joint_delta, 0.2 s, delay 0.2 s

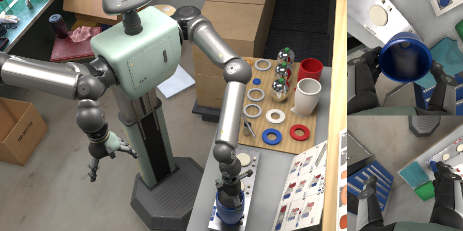R joints -2 135 22 124 -73 46 51, 383 -352 1367, -1 0 -100, 0 100 0, 126, tips 0 -75 145, 23 74 147, 0 74 147, -23 74 147. L joints 91 -6 -122 60 -62 16 -37, 586 -29 999, 0 0 -100, 96 -29 0, 106, tips 0 63 145, 23 -56 147, 0 -61 146, -23 -57 147. Torso joints 923. Base. Camera 1048 -481 2300, -56 32 -76, 62 78 -12

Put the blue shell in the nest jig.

L489496494488506498495486t500468500i500514501m500521502r500516501 B500500500
